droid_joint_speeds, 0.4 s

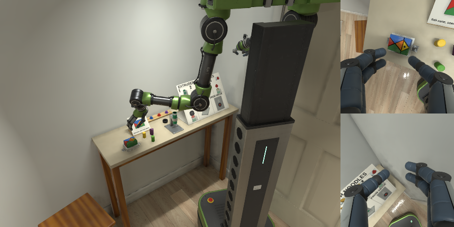R joints -12 -4 144 14 -82 108, 521 -158 1281, 72 -26 -64, -34 -94 0, 28, tips 0 -23 145, 12 22 147, -12 22 147. L joints 77 2 97 27 -104 45, 229 639 978, 8 40 -91, 53 -79 -30, 40, tips 0 29 146, 12 -28 147, -12 -28 147. Torso joints 818. Base. Camera -1003 625 1791, 84 -15 -51, -19 -98 -3

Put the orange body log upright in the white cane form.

done
